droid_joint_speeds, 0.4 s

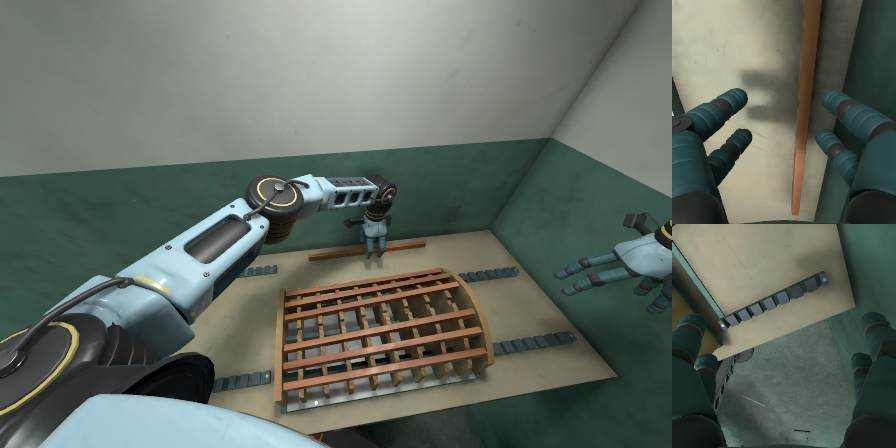R joints 110 54 -111 79 102 -88 105, 529 -361 229, 0 0 -100, 14 -99 0, 112, tips 19 -66 131, 19 66 131, -19 66 131, -19 -66 131. L joints 85 9 -113 41 -74 71 63, 595 114 60, -1 -1 -100, 84 54 -1, 55, tips 18 36 131, 19 -35 131, -19 -35 131, -19 35 131. Torso joints 756. Base. Camera 117 18 622, 65 30 -70, 41 -91 -1

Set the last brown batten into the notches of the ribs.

[0.00, 0.00, 0.00, -0.01, 0.00, 0.00, 0.00, 0.00, 0.000, 0.000, 0.000, 0.000, 0.000, 0.000, 0.000, 0.000, 0.000, 0.000, 0.000, 0.000, -0.02, -0.02, 0.00, -0.04, 0.00, 0.00, -0.02, 0.51, 0.000, 0.000, 0.000, 0.000, 0.000, 0.000, 0.000, 0.000, 0.000, 0.000, 0.000, 0.000, 0.000, 0.000, 0.000, 0.000]
